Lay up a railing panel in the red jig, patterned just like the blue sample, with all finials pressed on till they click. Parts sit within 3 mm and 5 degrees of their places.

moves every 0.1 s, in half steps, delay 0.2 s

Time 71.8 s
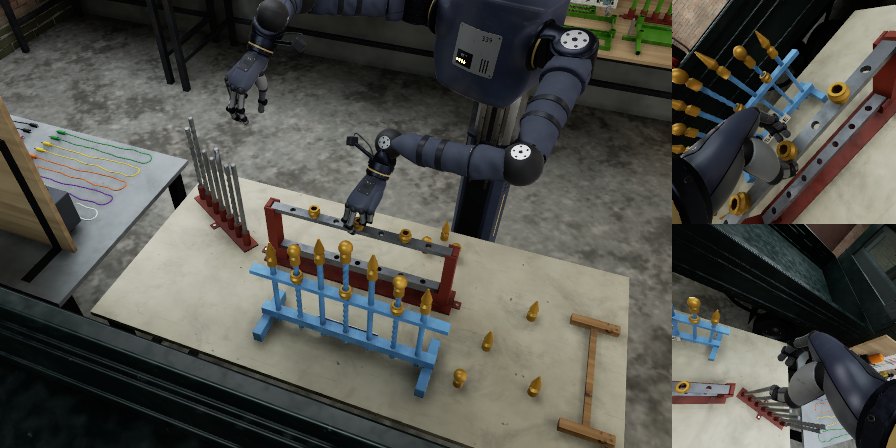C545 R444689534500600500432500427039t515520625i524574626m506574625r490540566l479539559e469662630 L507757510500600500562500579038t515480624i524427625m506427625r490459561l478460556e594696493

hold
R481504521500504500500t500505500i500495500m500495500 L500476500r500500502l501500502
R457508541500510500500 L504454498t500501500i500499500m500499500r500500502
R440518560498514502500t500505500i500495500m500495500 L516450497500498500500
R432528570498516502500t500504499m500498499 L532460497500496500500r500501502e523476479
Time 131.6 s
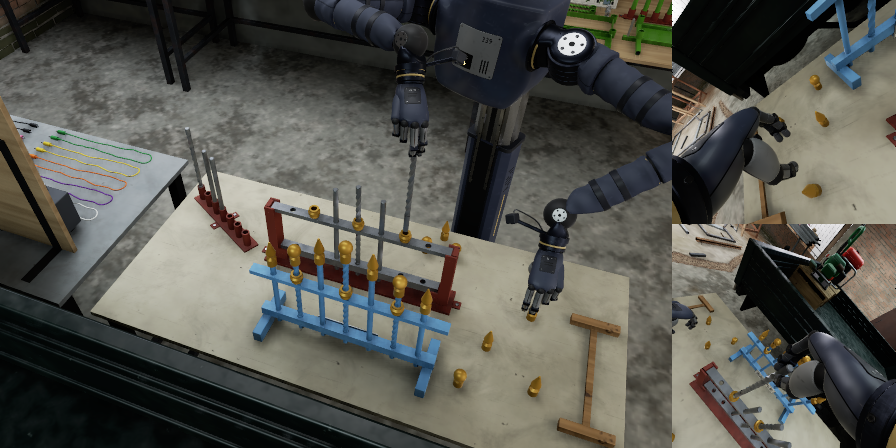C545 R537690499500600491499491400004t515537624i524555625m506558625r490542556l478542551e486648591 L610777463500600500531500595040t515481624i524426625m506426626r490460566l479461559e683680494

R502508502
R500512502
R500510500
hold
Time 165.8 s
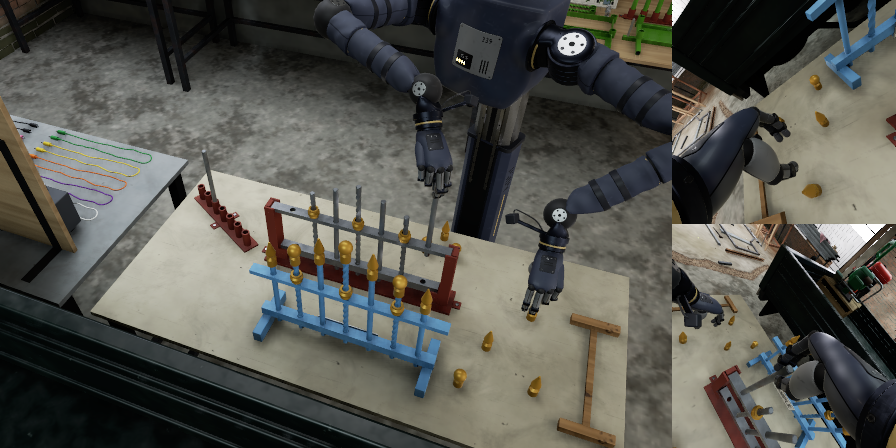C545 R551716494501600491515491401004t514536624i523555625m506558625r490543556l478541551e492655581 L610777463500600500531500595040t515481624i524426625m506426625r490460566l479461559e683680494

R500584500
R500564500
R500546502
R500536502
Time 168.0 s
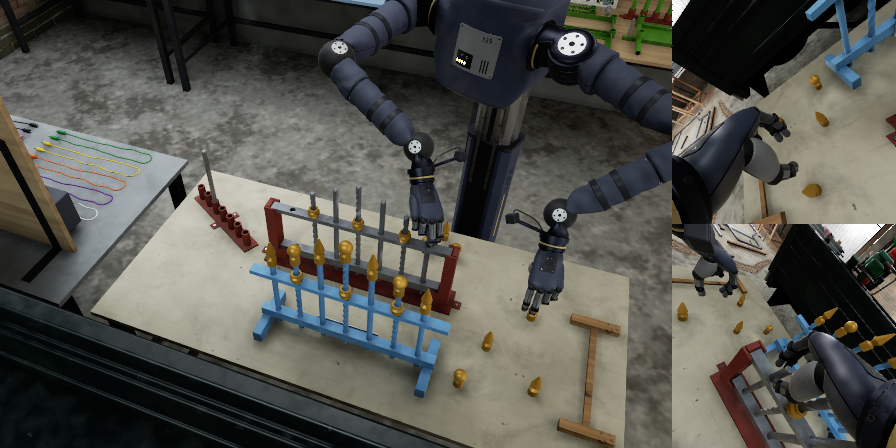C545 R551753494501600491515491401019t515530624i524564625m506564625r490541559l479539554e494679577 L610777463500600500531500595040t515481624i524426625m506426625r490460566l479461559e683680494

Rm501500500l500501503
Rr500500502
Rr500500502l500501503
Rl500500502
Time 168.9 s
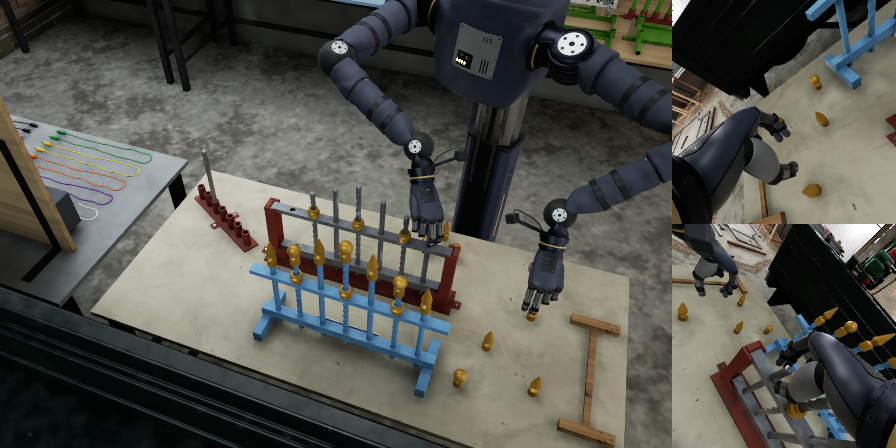C545 R551752494502600491515491401019t515529624i524564625m507564625r490540566l478540559e494679577 L610777463500600500531500595040t515481624i524426625m506426625r490460566l479461559e683680494

R471438517500506500500
R445436528500510498500
R427434536500514498500
R419436543502516500500
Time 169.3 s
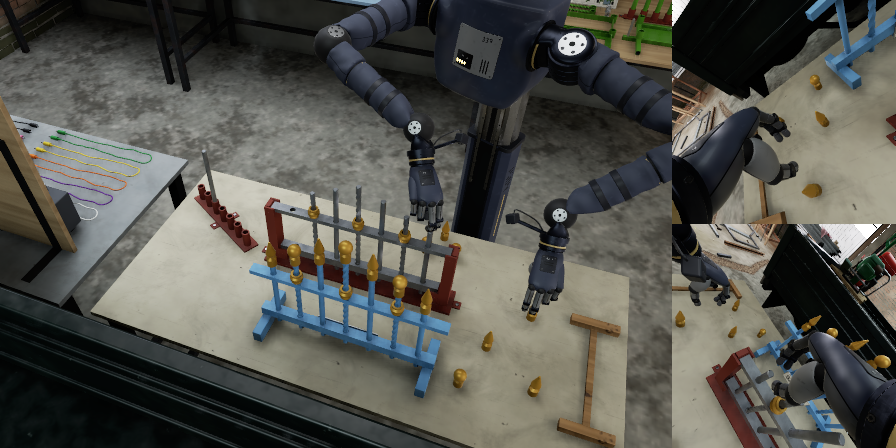C545 R548739495500600491512491401025t515527624i524567625m507567625r490540566l479539560e491670580 L610777463500600500531500595040t515481624i524426625m506426625r490460566l479461559e683680494

R417440545502516500500
R417444545502516500500e462454571
R415450545500516500500
R409456545500518500500
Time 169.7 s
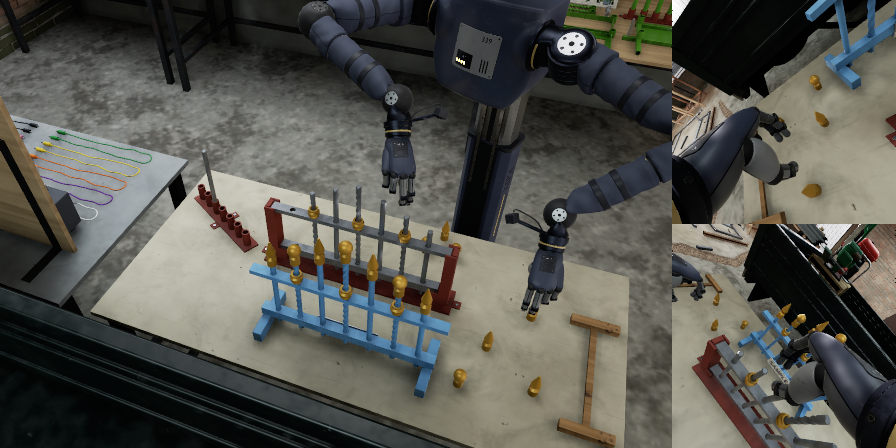C545 R531725504500600491501491400025t515526624i524567625m507567625r490540566l479539560e481660594 L610776463500600500531500595040t515481624i524426625m506426625r490460566l479461559e683680494

R405466545502518500500
R401474545502518500500
R402484547502518500500
R401492545500520502500
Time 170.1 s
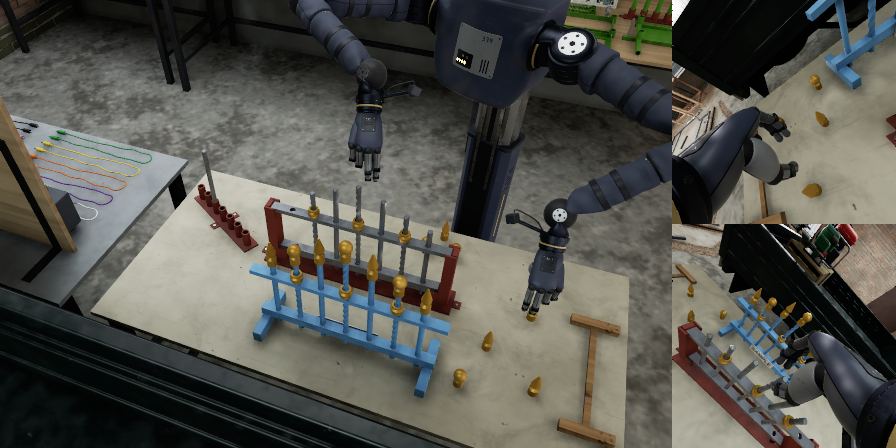C545 R512716514499600491488491401025t515526624i524567625m507567625r490540566l479539560e474654611 L610777463500600500531500595040t515481624i524426625m506426625r490460566l479461559e682680494

R401502545500520502500e488502566
R399512543500520500500e490508564
R399518541500518500500e492512560
R401526543502518500500
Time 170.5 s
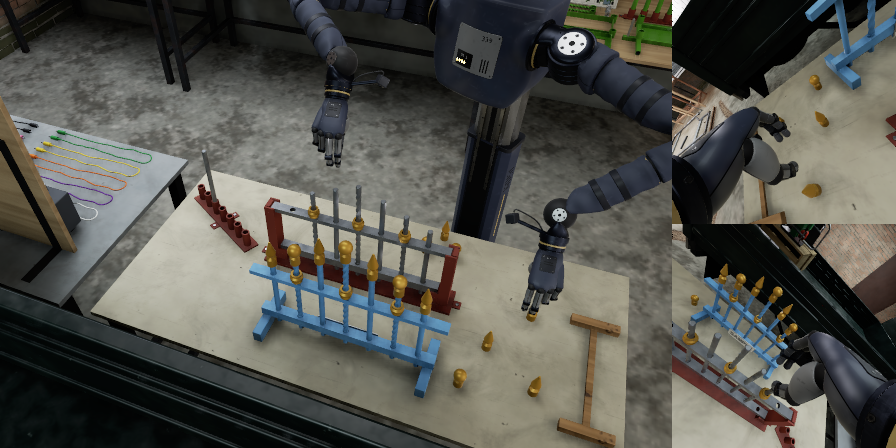C545 R491714524497600492474491404025t515526624i524567625m507567625r490540566l479539560e470654627 L610777463500600500531500595040t515481624i524426625m506426625r490460566l479461559e682680494

R401530541500518500500
R403534541500520500500
R405534543500520502500
R405532545500518502500
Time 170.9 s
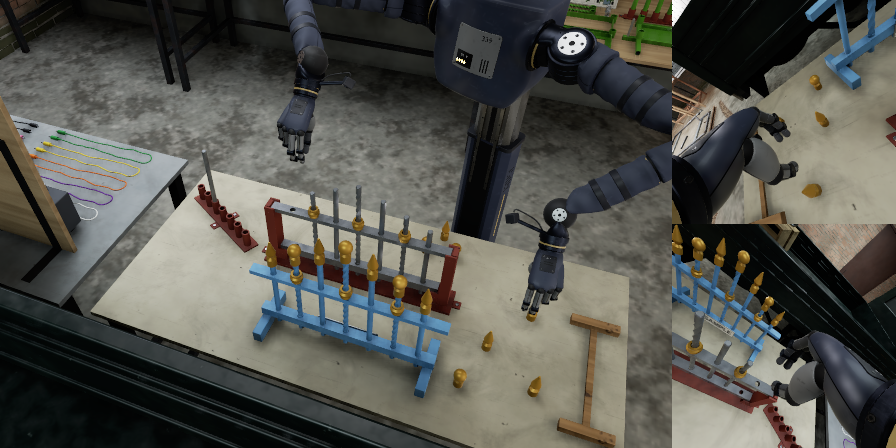C545 R470719533497600492461491408025t515526624i524567625m507567625r490540566l479539560e469658639 L610776463500600500531500595040t515481624i524426625m506426625r490460566l479461559e682680494

R406532547500518500500
R406530549500520500500e503508528
R406528551500520500500
R408526551500520502500
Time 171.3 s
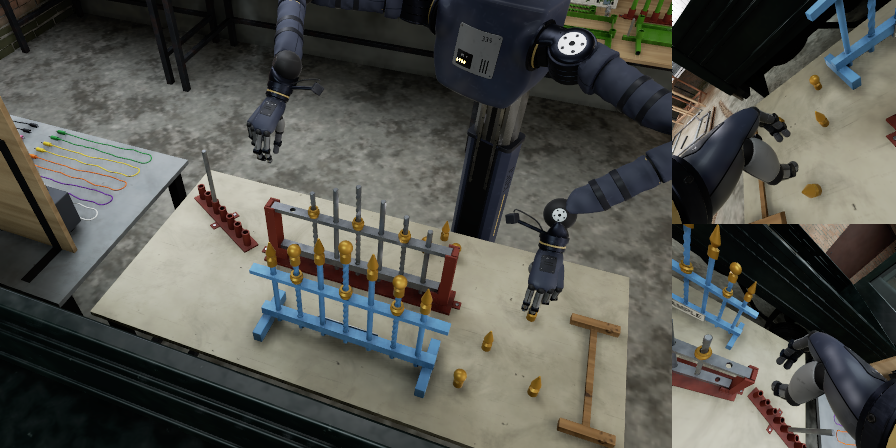C545 R449726543496600493449491414025t515526624i524567625m507567625r490540566l479539560e469662646 L610776463500600500531500595040t515481624i524426625m506426625r490460566l479461559e682680494

R410526553500522500500
R410526557500522500500
R410524559500522500500
R410524561500520502500
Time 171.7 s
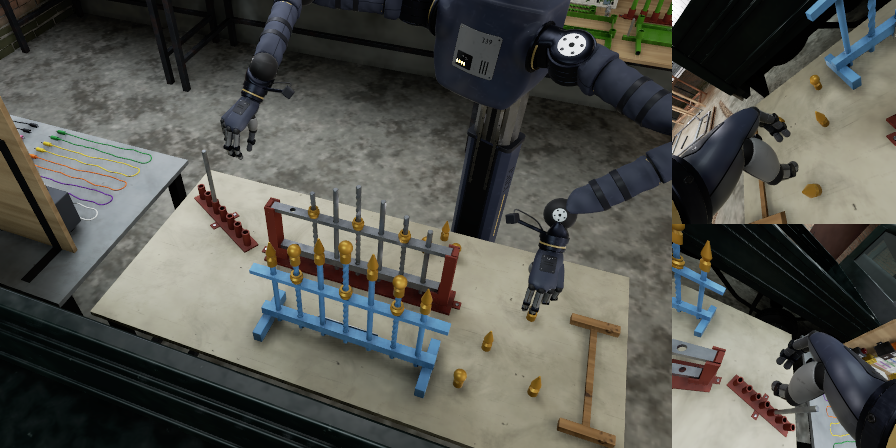C545 R429732555495600493436492423025t515526624i524567625m507567625r490540566l479539560e470665651 L610776463500600500531500595040t515481624i524426625m506426625r490460566l479461559e683681495

R412524559500520502500e500508502
R414528561500522500500e500506496
R428528552500518500500
R447530538502514502500
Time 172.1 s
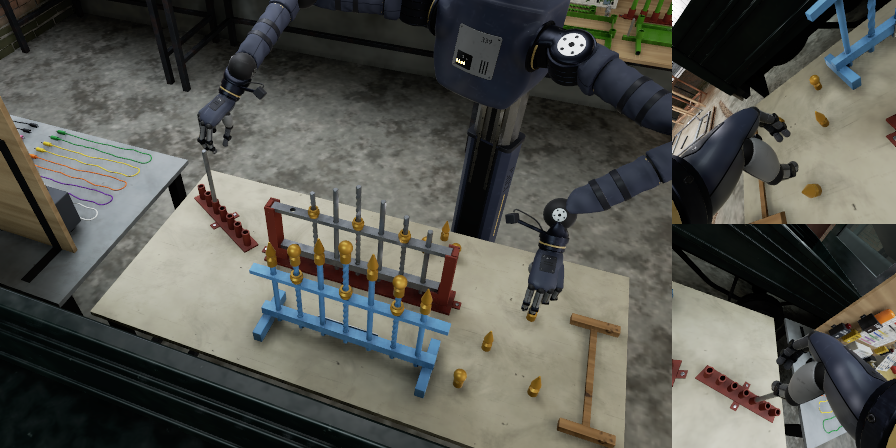C545 R410738568494600494425492434025t515526624i524567625m507567625r490540566l479539560e470668653 L610776463500600500531500595040t515481624i524426625m506426626r490460566l479461559e683680494

R469520521500508502500
R488510508
hold
hold
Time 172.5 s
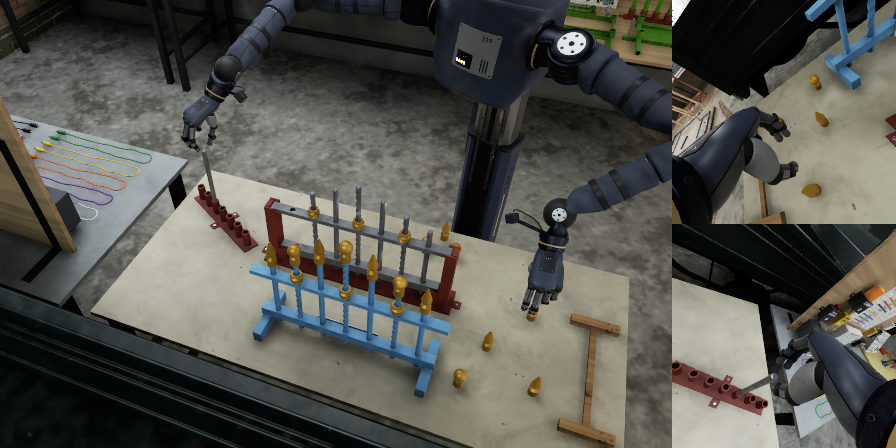C545 R398743576493600495419492442025t515526624i524567625m507567625r490540566l479539560e470670651 L610776463500600500531500595040t515481624i524426625m506426626r490460566l479461559e683680494

hold
hold
hold
R500500498
R500500498
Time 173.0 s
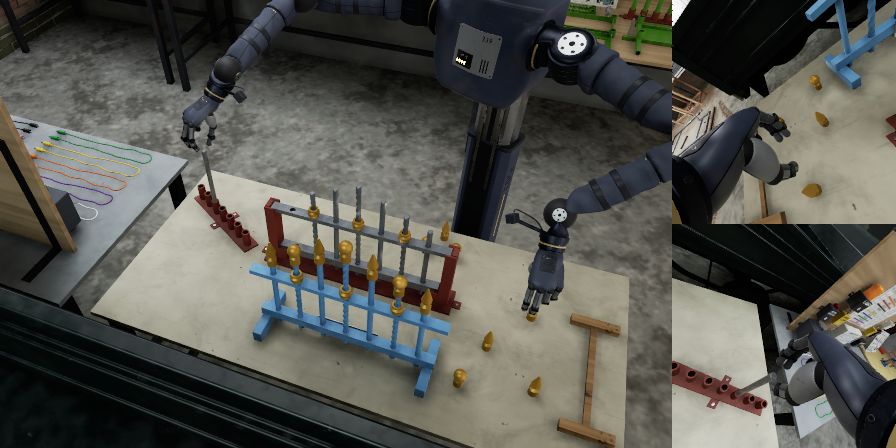C545 R398743577493600495419491442025t515526624i524567625m507567625r490540566l479539560e470670651 L610776463500600500531500595040t515481624i524426625m506426625r490460566l479461559e683680494

hold
hold
R500526500
R502550500
R500554500
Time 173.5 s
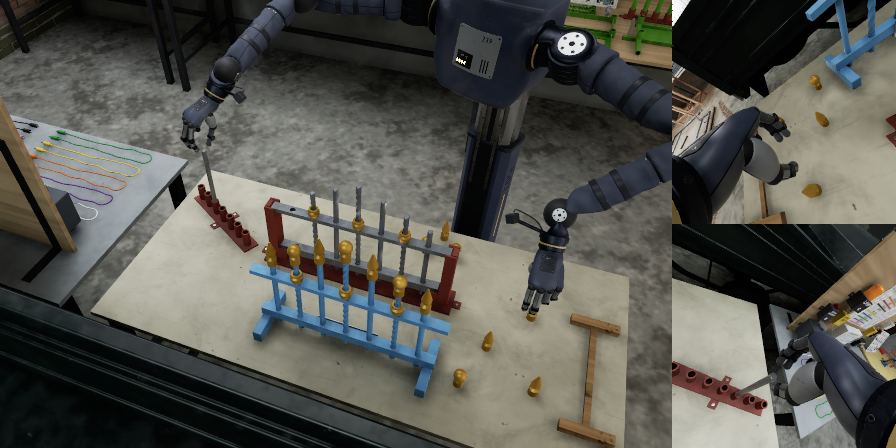C545 R398744576493600495419491442025t515526624i524567625m507567625r490540566l479539560e470670651 L610776463500600500531500595040t515481624i524426625m506426625r490460566l479461559e683680494

R500538498
R500520500
hold
hold
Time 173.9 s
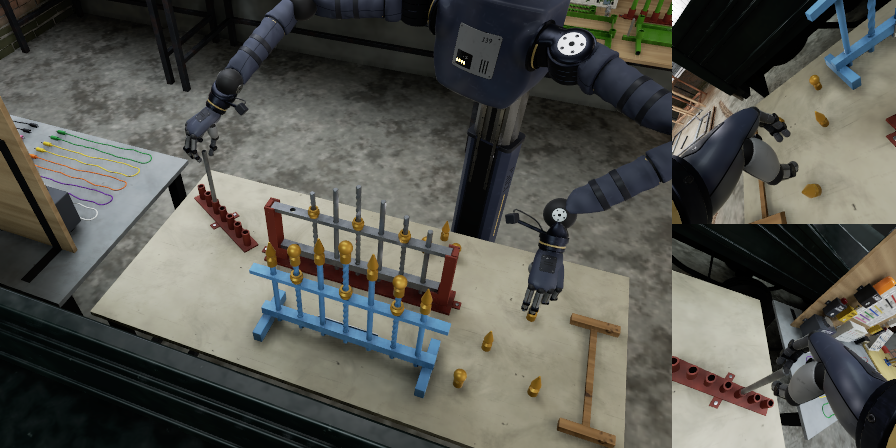C545 R398753576493600495419492442025t515526624i524567625m507567625r490540566l479539560e469674648 L610776463500600500531500595040t515481624i524426625m506426625r490460566l479461559e683680494

Rt500504500i500495500m500496500
Rt500505500
Ri500494500m500496500
Rt500504500i500494500m500496500
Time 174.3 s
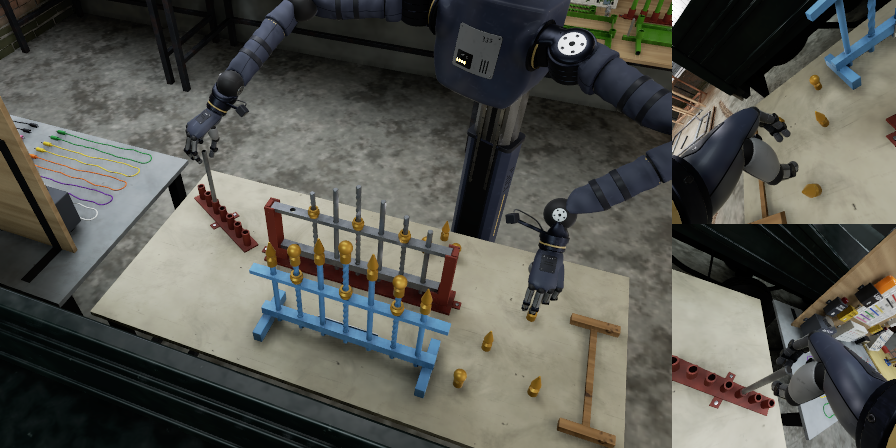C545 R398754576493600495419491442024t515527624i524566626m507567625r490540566l479539560e469675647 L610776463500600500531500595040t515481624i524426625m506426625r490460566l479461559e683680494

Rt500503500i500494500m500496500
Rt500503500i500494499m500496500
Rt500504500i500494499m500495500
Rt500504500i500494500m500495500
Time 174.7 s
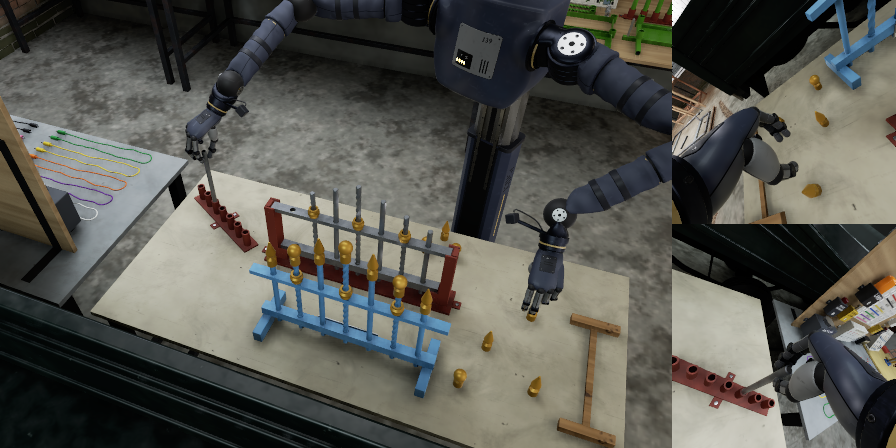C545 R398754576493600495419491442012t515532624i524559626m507561625r490540566l479539560e469675647 L610776463500600500531500595040t515481624i524426625m506426625r490460566l479461559e683680494

Rt500499500i500501500m500495500
Rt501505498i499499499m499499499
Rt501511497i499497498m499497498r500500497l500500498
Rt501512497m499498498
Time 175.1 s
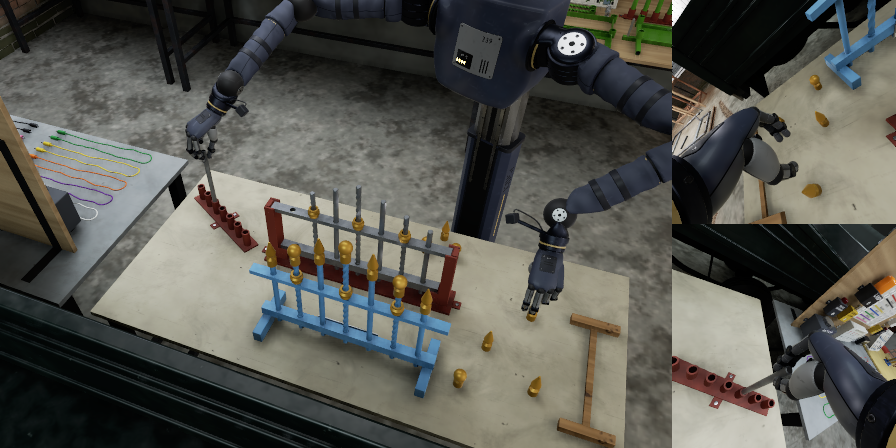C545 R398754576493600495419491442008t515532625i524554626m507557626r490540566l479539560e469675647 L610776463500600500531500595040t515481624i524426625m506426625r490460566l479461559e683680494

Rt501510497m500497498l501500497
Ri499494498m500495498r500500497l501500497
Ri498494498r500500497
R500500500m500494498l500500498
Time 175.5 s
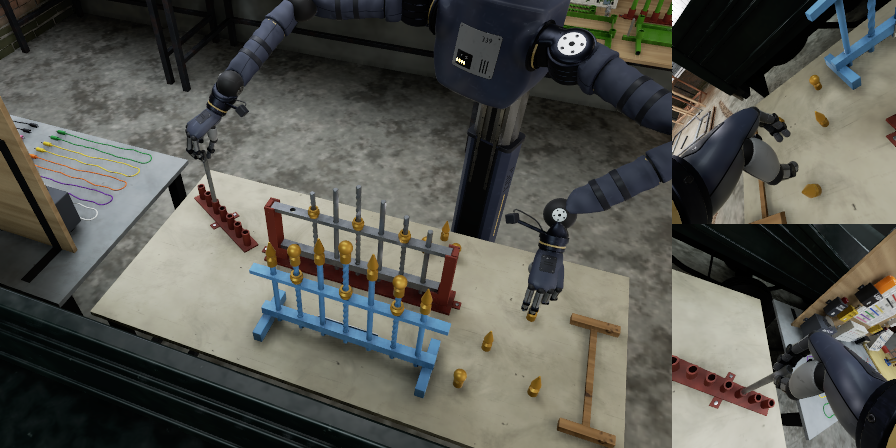C545 R398754576493600495419491442005t515536624i524555625m506558625r490540563l479539557e469675647 L610776463500600500531500595040t515481624i524426625m506426625r490460566l479461559e683680494

Rt501510497r500500497l500500498
R500496500l500500498
R500478500t501511497r500501497l500501498
R500456500l500501498
R500436500t501513496i499494498m499494497
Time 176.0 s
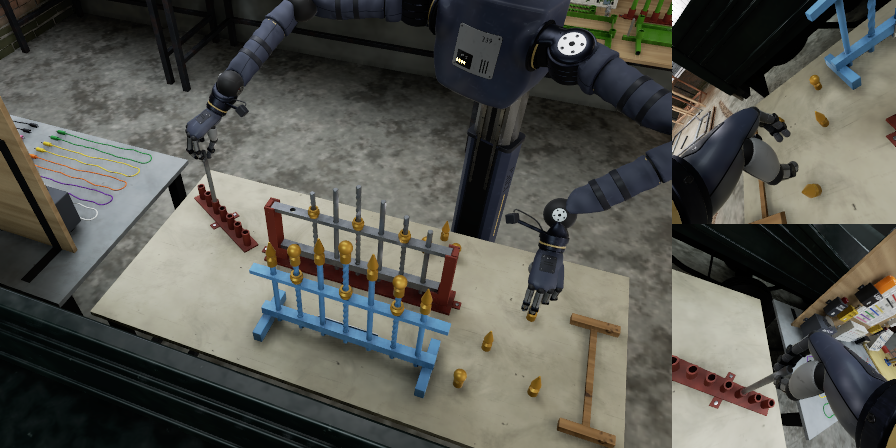C545 R398754576493600495419492442005t515535624i523554625m506557625r491540559l479539554e469674648 L610776463500600500531500595040t515481624i524426625m506426625r490460566l479461559e683680494

R502428502m499493497r499501499l500501499
R504432500r499501499l500501499
R504442498
R506444494r500501499l500501499
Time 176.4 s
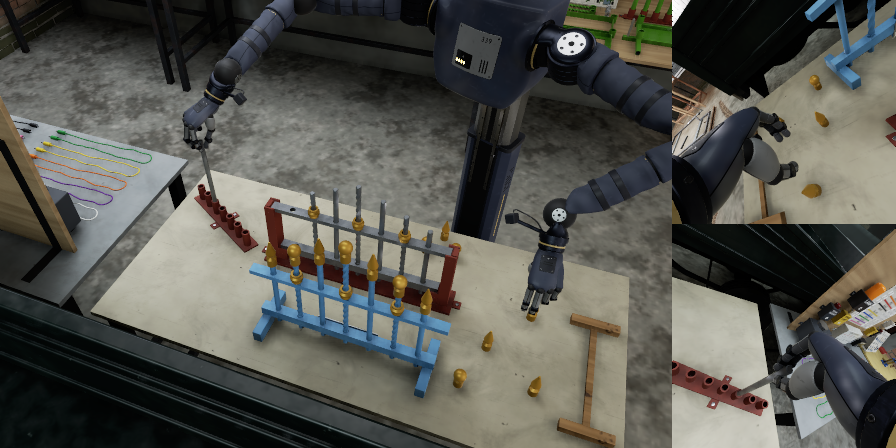C545 R398743576493600495419491442004t515536624i524554625m506557625r490541557l479540552e470670651 L610776463500600500531500595040t515481624i524426625m506426625r490460566l479461559e683680494

R510438490
R517430483e502472506
R527428475e502466500
R539428465t500513495i498493497m500492496r500501499
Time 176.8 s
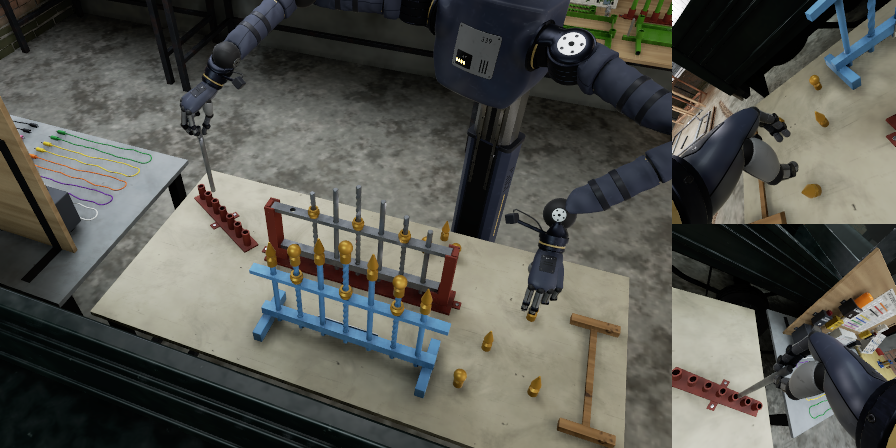C545 R399731575493600495419491442004t515536624i524554625m505557625r490542556l478542551e470666654 L610776463500600500531500595040t515481624i524426625m506426626r490460566l479461559e683680494

R547432456
R554434450
R562438448
R568440446
